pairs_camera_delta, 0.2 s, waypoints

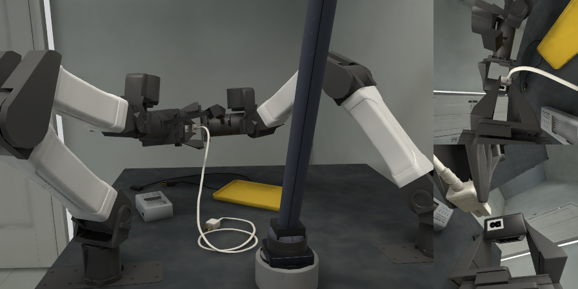R -109 -44 997, -100 7 -3, -8 -100 4, 65. L -57 -37 922, 26 3 96, 7 100 -5, 19. Camera 363, -2 -97 -22

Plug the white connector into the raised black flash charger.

R: position x=+0 y=+0 z=+0 rotation rx=+0.0 ry=-0.1 rz=+0.0 grip=-10 | L: position x=-8 y=+0 z=+13 rotation rx=+0.2 ry=-0.4 rz=-0.7 grip=-5
